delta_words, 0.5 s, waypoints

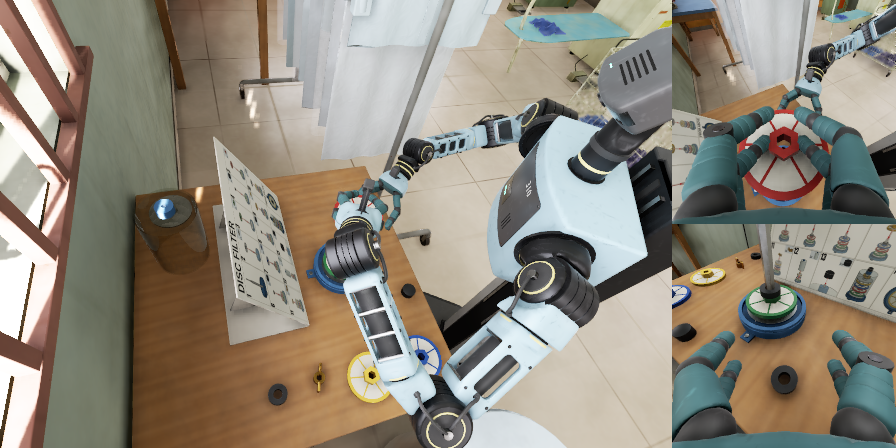R 206 766 587, -54 50 -68, -78 0 63, 101, tips 19 -59 131, 19 59 131, -19 59 131, -19 -58 131. L 131 569 454, 20 50 84, 97 0 -23, 20, tips 19 18 131, 19 -18 131, -19 -22 132, -19 22 132. Base. Camera 848, 11 81 57, 99 -13 0

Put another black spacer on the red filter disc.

R down 9 near 1 close 22t500513500i500488500m500488500r500511500 L down 10 near 1t500500500i500500500m500531486r500469487 B500500500
